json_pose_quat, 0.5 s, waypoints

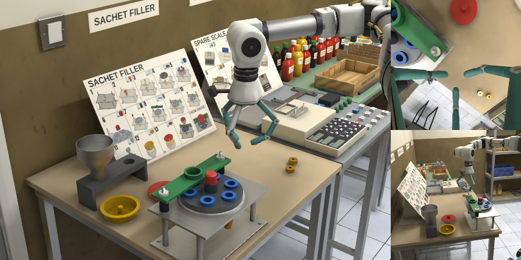R 347 -439 142, 1 1 -100, -30 -95 -1, 40, tips 0 -26 167, 23 13 168, -23 13 167. Base. Camera 261 724 776, 16 -88 -44, -98 -17 -1
{"arm": {"position": [0.347, -0.439, 0.142], "rotation": [0.005, -0.988, 0.154, -0.003], "gripper": 0.040, "thumb": [0.000, -0.026, 0.167], "index": [0.023, 0.013, 0.168], "middle": [-0.023, 0.013, 0.167]}, "base": [0.000, 0.000, 0.000]}

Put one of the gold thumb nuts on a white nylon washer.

{"arm": {"position": [0.230, -0.577, 0.046], "rotation": [-0.002, -0.992, 0.127, 0.001], "index": [0.023, 0.013, 0.167]}}
